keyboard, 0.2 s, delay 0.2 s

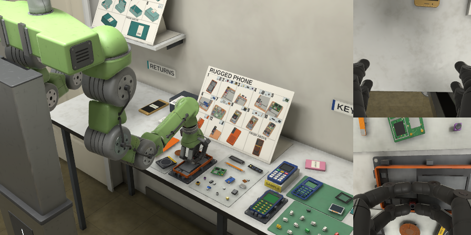R 43 1056 1473, 12 99 9, -66 15 -74, 0, tips 18 -7 130, 18 7 130, -18 11 131, -18 -10 131. L -316 913 1819, 0 100 0, 75 0 -66, 126, tips 18 74 147, 18 -74 147, -18 -74 147, -18 74 147. Base. Camera 1077, -2 50 86, 100 3 0

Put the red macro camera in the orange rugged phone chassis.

R> f1 s1
